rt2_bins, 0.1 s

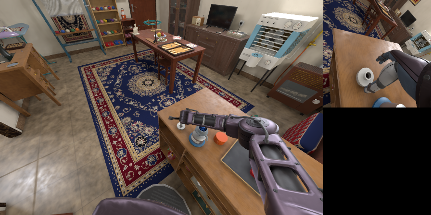R 558 30 68, 0 0 -100, 100 5 0, 75, tips 13 -4 104, 20 83 105, 5 83 105, -8 34 56, -18 33 50. Base. Camera 126 24 670, 63 22 -75, 33 -95 0

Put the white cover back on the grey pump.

0 128 128 128 128 128 128 18 128 128 128 128 128 128 128 128 128 128 128 128 128 128 128 128 128 128
